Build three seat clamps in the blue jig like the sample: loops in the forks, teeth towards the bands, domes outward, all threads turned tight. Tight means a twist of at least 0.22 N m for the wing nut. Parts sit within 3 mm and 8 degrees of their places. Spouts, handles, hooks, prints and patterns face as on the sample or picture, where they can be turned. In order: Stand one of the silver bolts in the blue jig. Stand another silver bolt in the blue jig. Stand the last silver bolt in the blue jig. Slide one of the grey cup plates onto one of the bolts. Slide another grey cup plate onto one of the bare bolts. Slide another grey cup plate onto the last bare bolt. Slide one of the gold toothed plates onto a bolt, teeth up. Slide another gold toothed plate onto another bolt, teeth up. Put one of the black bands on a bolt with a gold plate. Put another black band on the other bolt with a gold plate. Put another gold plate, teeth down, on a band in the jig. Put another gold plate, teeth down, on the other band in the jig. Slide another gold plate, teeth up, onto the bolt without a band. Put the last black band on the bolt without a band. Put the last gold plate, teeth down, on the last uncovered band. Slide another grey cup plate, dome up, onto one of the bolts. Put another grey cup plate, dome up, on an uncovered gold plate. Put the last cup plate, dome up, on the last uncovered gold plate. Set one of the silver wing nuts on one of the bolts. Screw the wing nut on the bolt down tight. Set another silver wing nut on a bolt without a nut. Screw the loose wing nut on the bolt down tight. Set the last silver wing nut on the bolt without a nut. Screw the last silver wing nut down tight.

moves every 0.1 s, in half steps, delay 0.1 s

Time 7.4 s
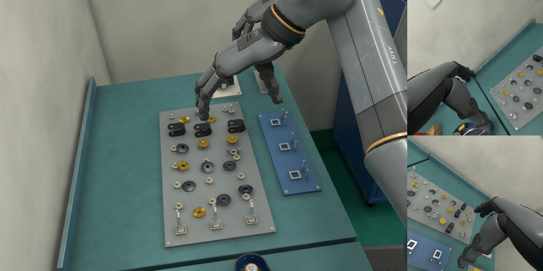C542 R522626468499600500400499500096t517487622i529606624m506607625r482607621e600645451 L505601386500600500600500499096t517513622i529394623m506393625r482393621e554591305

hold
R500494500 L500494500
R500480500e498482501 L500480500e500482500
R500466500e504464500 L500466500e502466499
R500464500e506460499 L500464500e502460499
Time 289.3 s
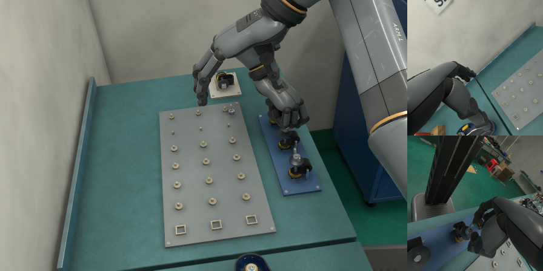C542 R533664441498600498582500442008t517529607i525564609m506544574r487540567e567594514 L505594386500600500600500499096t517513622i529394623m506393625r482393621e554584305

R505500497503380501500e433500434
R504506500503380501500
R504514500503392501500e447478449
R502518499502468499500e476484480
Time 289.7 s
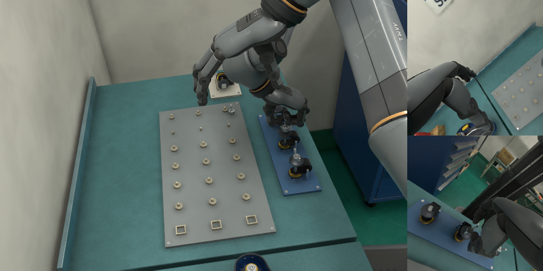C542 R534666440499600498597502525008t517529607i525564609m506544574r487540567e554592502 L505594386500600500600500499096t517513622i529394623m506393625r482393621e554584305

R497518499500558500500e513500518
R497512502499608498500e543512546
R498504504499618498500e559510560
R498500504499620498500
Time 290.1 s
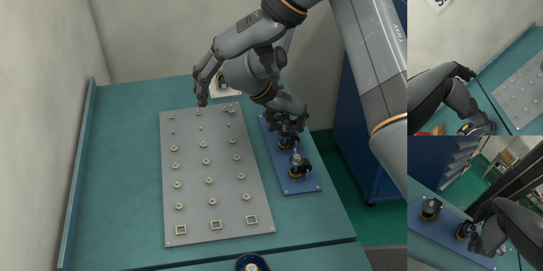C542 R533669440499600499599501484008t517529607i525564609m506544574r487540567e561593509 L505594386500600500600500499096t517513622i529394623m506393625r482393621e554584305

R498500501499620498500
R498500501499620498500i500500499
R497500502499618498500t501500500
R498500504499614498500
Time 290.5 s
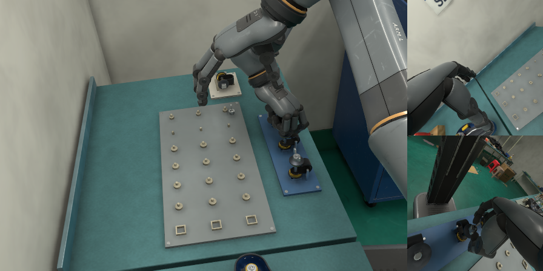C542 R532669441499600500551500414008t517529607i525564609m506544574r487540567e577591522 L505594386500600500600500498096t517513622i529394623m506393625r482393621e554584305

R499500506498608501500
R500500504498602501500
R503498501497594499500
R503498498497590499500
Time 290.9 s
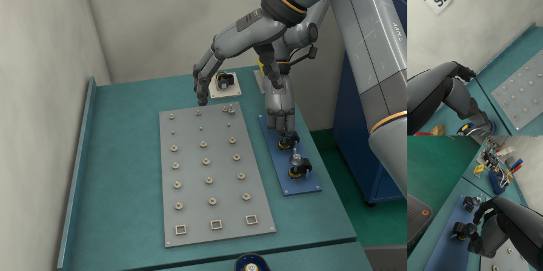C542 R532669442499600500477500403008t517529607i526564609m506544574r487540567e592589529 L506594386500600500600500498096t517513622i529394623m506393625r482393621e554584305

R503498498498592501500e602580486
R503498498498598501500
R502498503498608501500
R502498503501618502500t501500500
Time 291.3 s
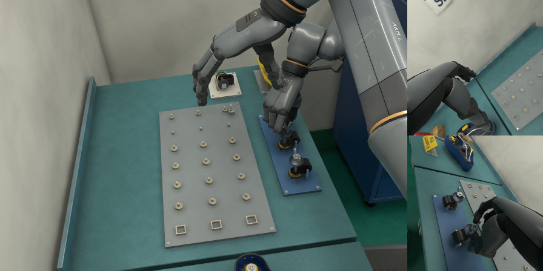C542 R533669442500600498421499439009t517529607i526564609m506544574r487540567e614609522 L505594386500600500600500498096t517513622i529394623m506393625r482393621e554584305

R502500503503622501500i500500501
R502500503502620499500e553602366
R501496502501560502500
R497492499501468502500
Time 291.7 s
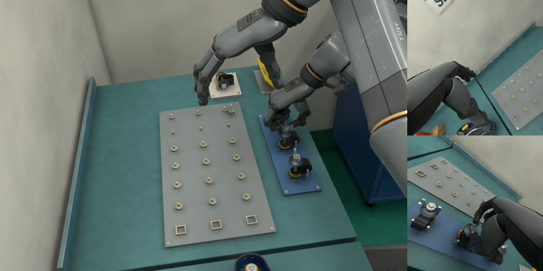C542 R533669442499600498401500516009t517528608i526564609m506544574r487540567e626628500 L506594386500600500600500499096t517513622i529394623m506393625r482393621e554584305

R497490502501404502500e460420610
R497490502501384502500e430388626
R497490499501386502500i500500499
R497488495500394500500
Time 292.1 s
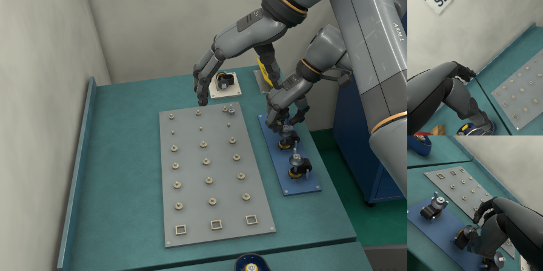C542 R533667442499600500412499452009t518528608i526564610m506544574r487540567e613608523 L506593386500600500600500498096t517513622i529394623m506393625r482393621e554584305

R499488494497400499500t499500500
R499488498497408499500
R497490502500412500500e410426507
R498494501500410500500e420464489
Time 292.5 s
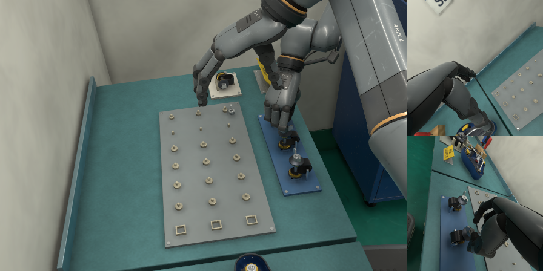C542 R532666441499600499458499409009t517529607i526564609m506544574r487540567e596590530 L505594385500600500600500499096t517513622i529394623m506393625r482393621e555584305

R501494494499402498500
R502496492499394498500
R502496492499388498500
R503498493500382500500
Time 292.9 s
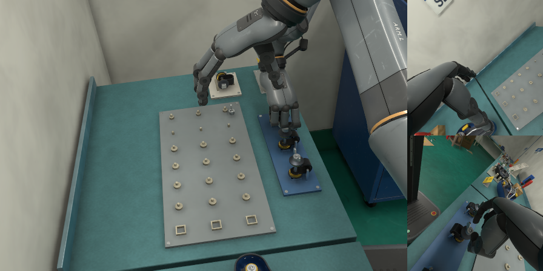C542 R532665441498600499536500407009t517529607i526564609m506544574r487540567e576588523 L505594386500600500600500499096t517513622i529394623m506393625r482393621e554584305

R504498495500380500500
R505498497500380500500
R505498497502380499500e424498432
R506502499503380501500
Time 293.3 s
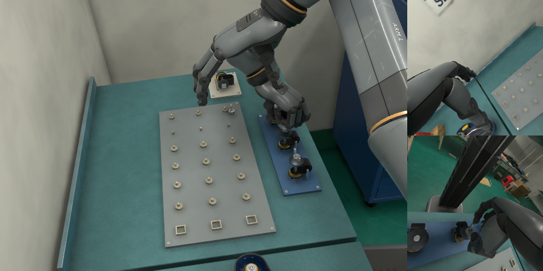C542 R533665440498600498594501467009t517529607i526564609m506544574r487540567e560591510 L505594386500600500600500499096t517513622i529394623m506393625r482393621e554584305

R504508500501380502500
R504516500503410501500
R502518499502496499500e494504490
R497516499502576499500
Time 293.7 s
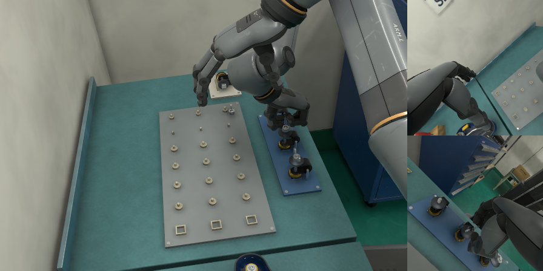C542 R534667440499600499594502535009t517529607i526564609m506544574r487540567e554592502 L505594385500600500600500499096t517513622i529394623m506393625r482393621e554584305

R496510500499612498500
R497504502499618498500e564512561
R498500501499620498500
R498500501499620498500t501500500
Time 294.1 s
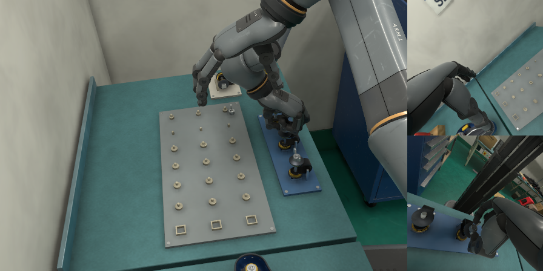C542 R533669440499600499591501458009t517528607i526564609m506544574r487540567e566594514 L505594386500600500600500498096t517513622i529394623m506393625r482393621e554584305

R498500501499620498500
R498500504499618498500
R498500504497612499500t501501500
R500500504498606501500i500499501
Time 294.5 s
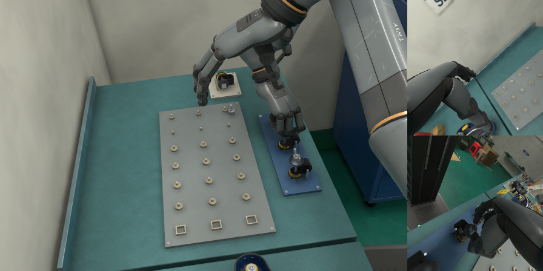C542 R532669441499600500536500407009t517528607i526564609m506544574r487540567e579591523 L505594386500600500600500498096t517513622i529394623m506393625r482393621e554584305

R501500502498598501500
R502498499497592499500
R503498498497590499500
R503500498498594501500
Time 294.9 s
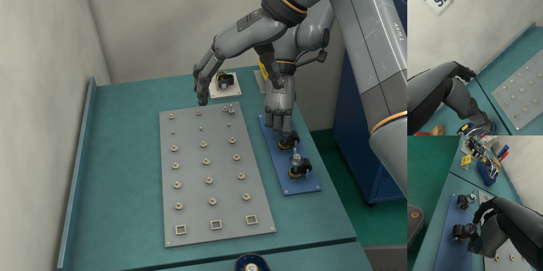C542 R532669442500600499457499410008t517529608i525564610m506544574r487540567e598593529 L505594386500600500600500499096t517513622i529394623m506393625r482393621e555584305

R503500501500602500500
R502498503501610502500i500500499
R502498503501618502500
R502498503501620502500
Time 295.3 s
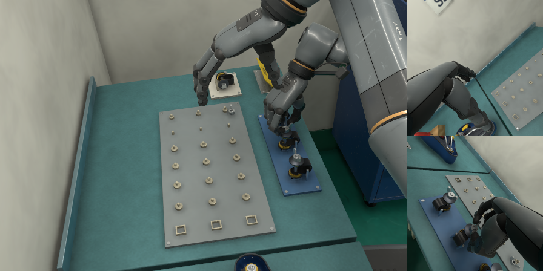C542 R533669442500600498407499463008t517529608i525564609m506544574r487540567e620617514 L506594386500600500600500499096t517513622i529394623m506393625r482393621e554584305

R503498501500616500500
R502498499502578499500
R502498499503532501500
Rt501501500
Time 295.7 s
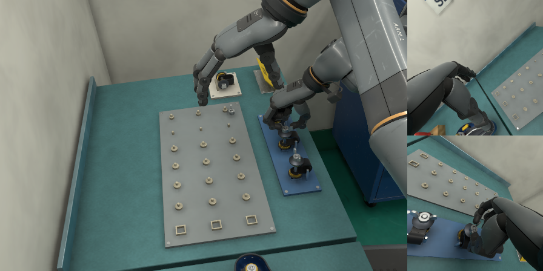C542 R534669442499600498404500528009t517529608i526564609m506544574r487540567e627630495 L505594385500600500600500499096t517513622i529394623m506393625r482393621e554584305

R499500503500502500500
hold
hold
R499496498500452500500e489468561
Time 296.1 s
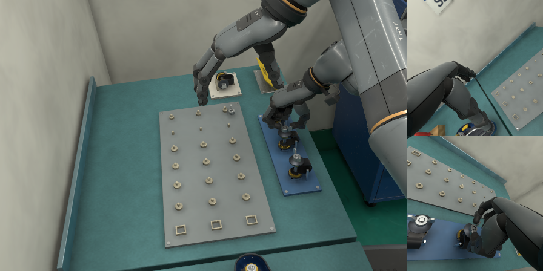C542 R533669443499600499404499529008t517529608i526564609m506544574r487540567e627631494 L506594386500600500600500499096t517513622i529394623m506393625r482393621e554584305

R497492499501402502500
R497490502501382502500
R497488499498382501500t499500500e421382623
R498488497498388501500e401372602
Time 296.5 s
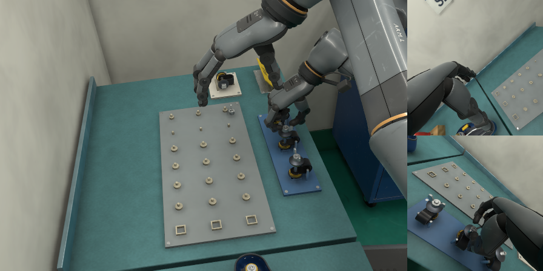C542 R533668442499600500407499464008t518529608i525564609m506544574r487540567e617612519 L506594386500600500600500499096t517513622i529394623m506393625r482393621e554584305

R497488495498396501500
R498488497498402501500
R498490501500408500500
R498492501500410500500e414442498
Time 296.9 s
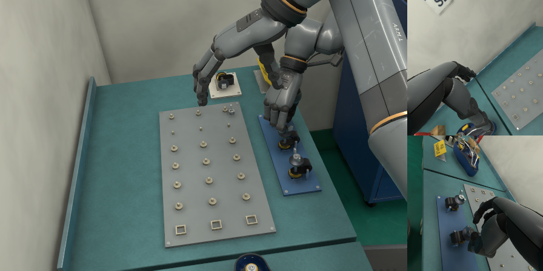C542 R533666441498600499450499414008t517529608i525564609m506544574r487540567e600593529 L505594386500600500600500499096t517513622i529394623m506393625r482393621e554584305

R499494498499404498500e422482481
R501496494499398498500
R501496494499392498500
R501498494500384500500
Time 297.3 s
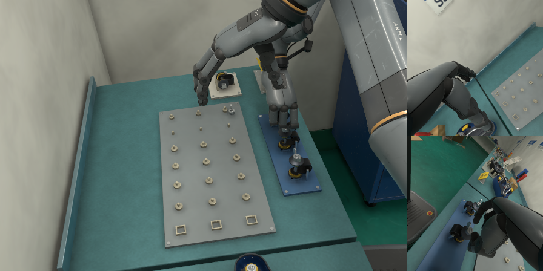C542 R532665441498600500516500401008t517529608i525564609m506544574r487540567e583587527 L506594386500600500600500499096t517513622i529394623m506393625r482393621e554584305

R504498495500380500500
R505498497500380500500
R505498497502380499500e423506433
R504500500503380501500
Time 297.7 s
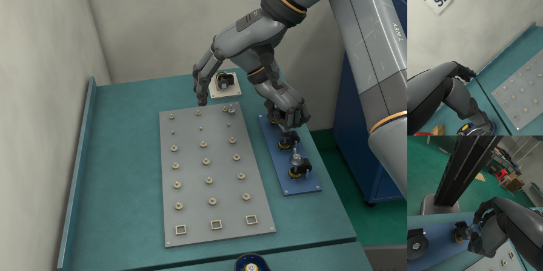C542 R533665440498600498585501447008t517529608i525564609m506544574r487540567e567592515 L505594386500600500600500499096t517513622i529394623m506393625r482393621e554584305

R503506501501380502500
R504514500501384502500e448488443
R503518501503450501500e466480469
R500518500502542499500e504494510
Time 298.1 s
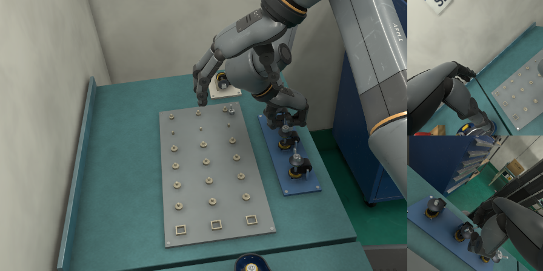C542 R534667440499600498593502536008t517529608i525564609m506544574r487540567e553590501 L505594386500600500600500499096t517513622i529394623m506393625r482393621e554584305

R497514499499600498500e538512542
R495506503499618498500e557514557
R498500504499620498500
R498498501499620498500
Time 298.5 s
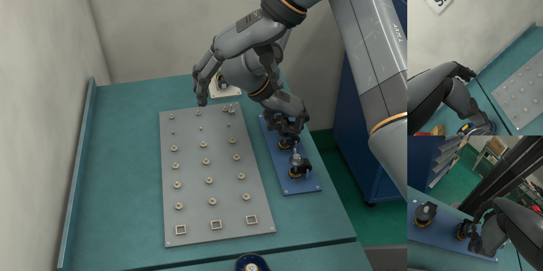C542 R533669440498600499595501468008t517529608i525564609m506544574r487540567e563592512 L505594386500600500600500498096t517513622i529394623m506393625r482393621e554584305

R498500501499620498500
R497500502499620498500
R498500504499616498500t501500499
R499500506500612500500
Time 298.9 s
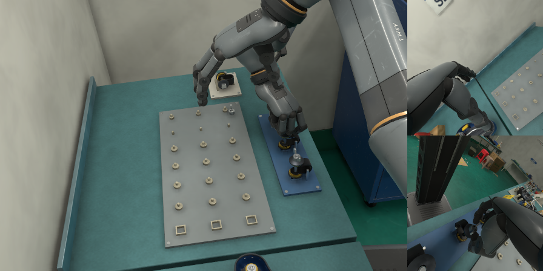C542 R532669441499600500546500411008t516529608i525564609m506544574r487540567e575590522 L505594386500600500600500498096t517513622i529394623m506393625r482393621e554584305

R500500504498606501500t502500500
R503498501496596500500i500500501e579514521
R503498498496590500500
R503498498498592501500t501500500
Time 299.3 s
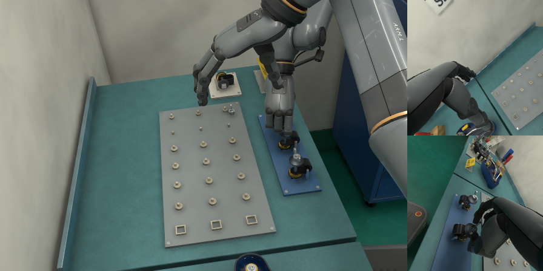C542 R532669442500600499464499407009t518529608i525564609m506544574r487540567e596591529 L505594386500600500600500499096t517513622i529394623m506393625r482393621e554584305

R503498501500598500500e614606464
R502500503500608500500
R502500503501616502500
R502498503501620502500i500501499e584618381
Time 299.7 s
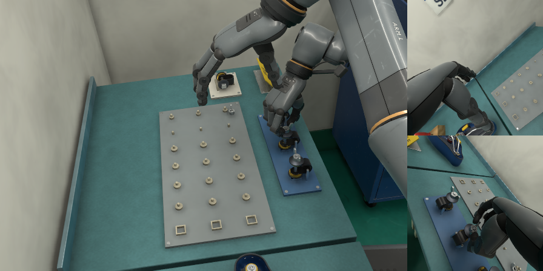C542 R533669442500600498416499446009t518528608i525564610m506544574r487540567e613608522 L505594386500600500600500499096t517513622i529394623m506393625r482393621e554584305

R502498503500622500500
R501496502503570501500
R500492500503476501500
R497492502501408502500t500501500i500499500e461422607
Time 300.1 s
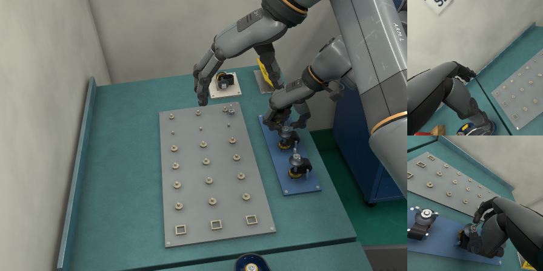C542 R533669442499600499401499513009t518528608i526565609m506544574r487540567e625626504 L505594385500600500600500499096t517513622i529394623m506393625r482393621e554584305

R497490502499384503500e433388627
R497490499498386501500t499500500e413376609
R498488497500392500500
R497488495500400500500
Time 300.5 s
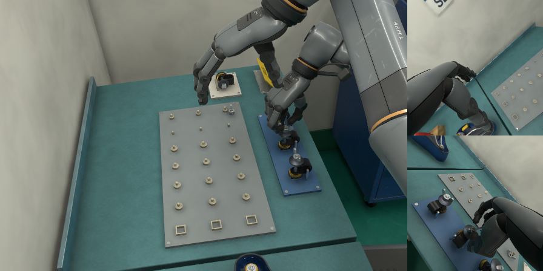C542 R533667442499600499422499437008t517529608i526564609m506544574r487540567e608602526 L506594386500600500600500498096t517513622i529394623m506393625r482393621e554584305

R498488497498408501500
R498490501498412501500
R499494503500410500500e418458490
R501494497499402498500
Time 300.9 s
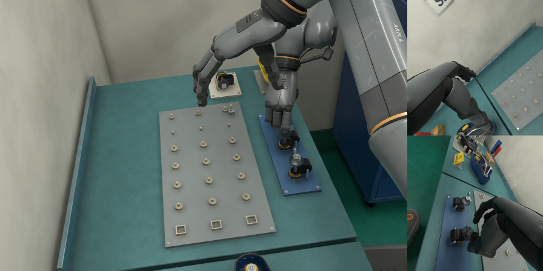C542 R532666442498600500471499404009t517529608i526564609m506544574r487540567e592587530 L505594386500600500600500499096t517513622i529394623m506393625r482393621e555584305

R502496492499396498500
R502496492499390498500
R503498493499382498500
R504498495500380500500
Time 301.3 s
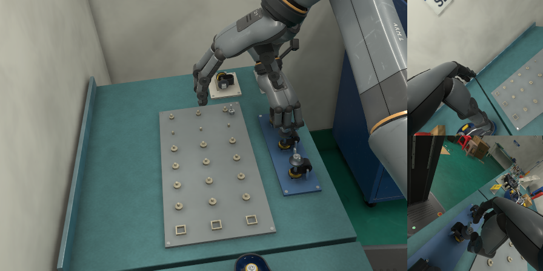C542 R532665441498600499553500415009t517529608i526564609m506544574r487540567e572590520 L505594386500600500600500499096t517513622i529394623m506393625r482393621e554584305

R505498497500380500500
R505498497501380502500
R505500497503380501500e435502434
R504508500503380501500
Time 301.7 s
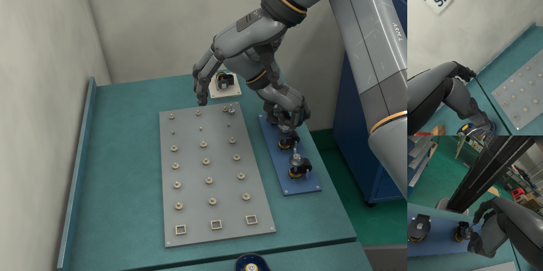C542 R533665440498600498597501475009t517529608i526564609m506544574r487540567e561592510 L505594386500600500600500499096t517513622i529394623m506393625r482393621e554584305

R503514501503402501500e452482450
R502518499502486499500e480482484
R499516498500570500500e517498523
R498512501499610498500e548516550
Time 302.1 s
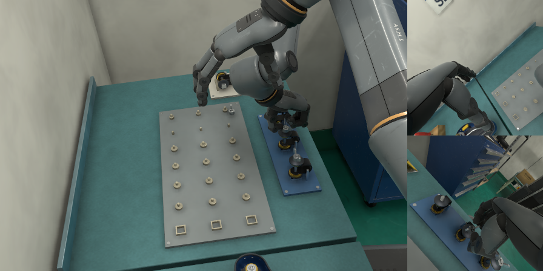C542 R534668440499600499597502522009t517529608i526564609m506544574r487540567e554590504 L505594385500600500600500499096t517513622i529394623m506393625r482393621e555584305

R497504502499618498500
R497500502499620498500
R498500501499620498500
R498500501499620498500
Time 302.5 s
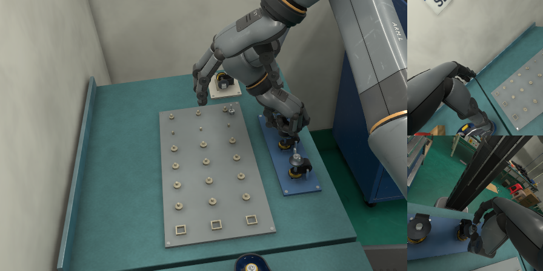C542 R533669441499600499580501440009t517528608i526564609m506544574r487540567e568591517 L505594386500600500600500498096t517513622i529394623m506393625r482393621e554584305

R498500504497618499500e578472560
R498500504497612499500
R500500504499606498500t501501500e577484539
R501500502499600498500e592522527
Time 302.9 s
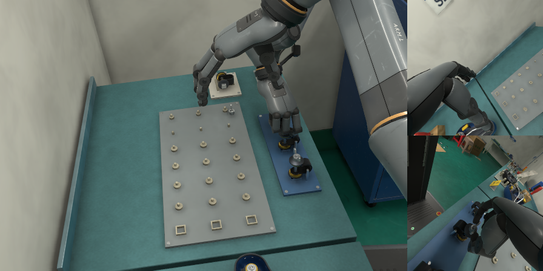C542 R532669442499600500510500400009t517528608i526564609m506544574r487540567e584586527 L506594386500600500600500498096t517513622i529394623m506393625r482393621e554584305

R503498501498596501500
R504498500498594501500e603566499
R503498498498596501500
R503500501499602503500
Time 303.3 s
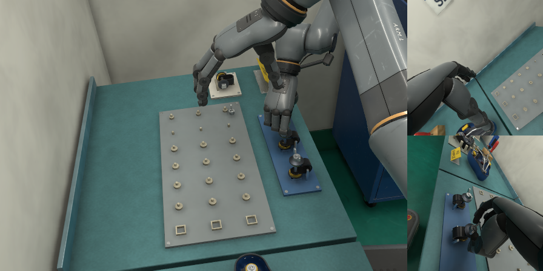C542 R533669442500600499443499418009t517529608i526564609m506544574r487540567e605600527 L505594386500600500600500499096t517513622i529394623m506393625r482393621e554584305

R501500502501610502500
R502498503500618500500
R502500503500622500500t502500499
R502500503503618501500
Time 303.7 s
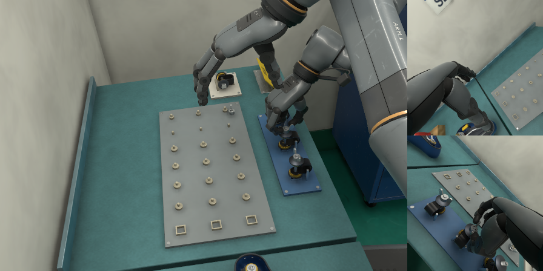C542 R533669442500600498401499484009t517529608i526564609m506544574r487540567e625624506 L506594386500600500600500499096t517513622i529394623m506393625r482393621e554584305

R503498501503578501500
R503498501503532501500t501501500
Ri500499500
Rt500501500
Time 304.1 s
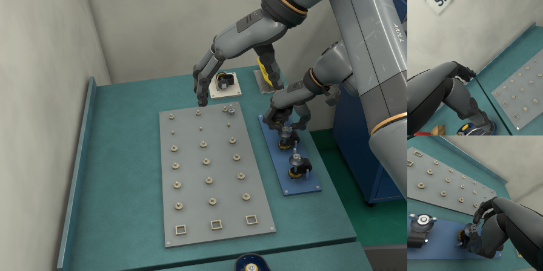C542 R534669442499600499404499529009t518528607i526564609m506544574r487540567e628631493 L505594385500600500600500499096t517513622i529394623m506393625r482393621e554584305

hold
hold
R496496498500452500500t500502500i500498500e487468565
R494492499500402500500t500505499i499495498m500500499r500500499
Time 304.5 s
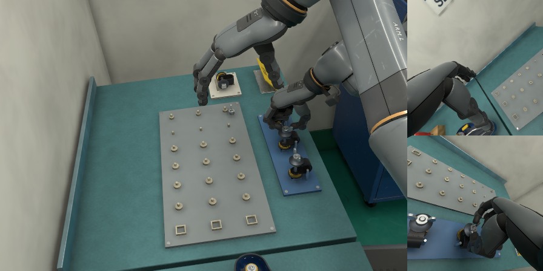C542 R534669442499600499403499526008t518529607i525564609m506544574r487540567e627629498 L506594386500600500600500499096t517513622i529394623m506393625r482393621e554584305

R497488502500382500500t500509497i499492496m500500497r500500497
R498488501498382501500t501511496i499490495e421384627
R498488497498388501500t499497501i500504502m500500502r500500501e402372607
R497490495498396501500t499493503
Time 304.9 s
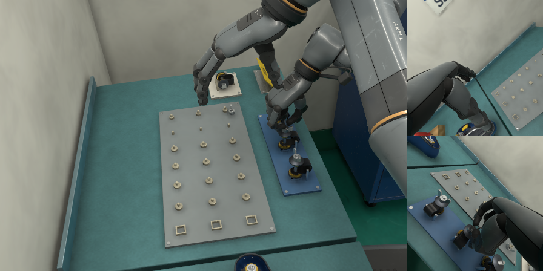C542 R533668442499600500411499454000t518537605i525555605m506544572r487540564e617613519 L506594386500600500600500498096t517513622i529394623m506393625r482393621e554584305

R496490498498404501500
R498490501499408498500t500497501i500502501e398408522
R498490501499408498500e408440501
R499492498498404501500e422476485
